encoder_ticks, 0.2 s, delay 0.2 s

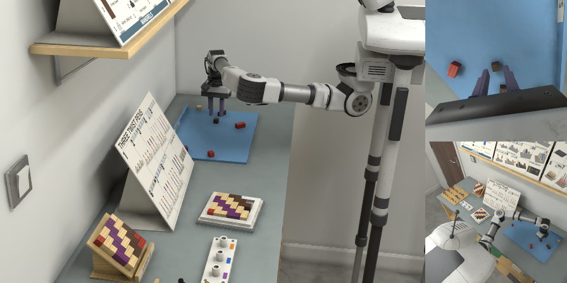R joints -26 99 91 94 81 89 -150, 743 -191 912, -1 1 -100, 99 -13 -1, 31. Torso joints 604. Base. Camera 394 1886 1780, 16 -89 -43, -98 -18 1
1749,3173,3082,3117,2970,3064,339,31,604,0,0,2048

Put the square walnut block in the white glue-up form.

1748,3162,3096,3123,2982,3050,333,31,604,0,0,2048
